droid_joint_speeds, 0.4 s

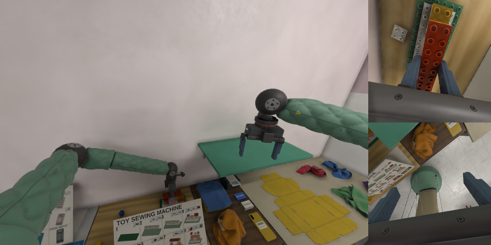R joints 94 52 -74 124 -77 105 -106, 611 -201 580, 0 0 -100, 0 -100 0, 110. L joints 82 41 -113 98 79 -63 -7, 758 207 107, -1 0 -100, -92 -40 0, 30. Torso joints 854. Base. Camera 159 14 872, 92 16 -36, 17 -99 0

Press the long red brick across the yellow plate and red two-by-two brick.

[0.00, 0.00, 0.00, 0.00, 0.00, 0.00, 0.00, 0.00, -0.02, -0.03, 0.00, -0.03, -0.01, 0.01, -0.06, 0.84, 0.000, 0.000, 0.000, 0.000]
